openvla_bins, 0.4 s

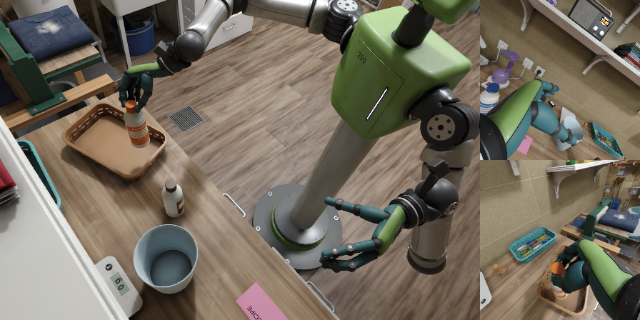R -290 -147 849, -35 90 28, -90 -40 16, 22, tips 15 27 124, 21 64 126, 4 65 126, -12 57 122, -28 59 109. L 164 123 581, -97 -6 25, 22 -73 65, 96, tips 15 12 123, 21 -106 124, 4 -106 125, -13 -107 122, -28 -104 102. Camera 913, 10 -54 -83

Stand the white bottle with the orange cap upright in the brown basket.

68 117 157 126 137 142 20 128 128 128 128 128 128 128 128 128 128 128 128 128 128 128 128 128 128 128 128 128 255 128 128 128 128 128 128 128 128 128 128 128 128 128 128 128
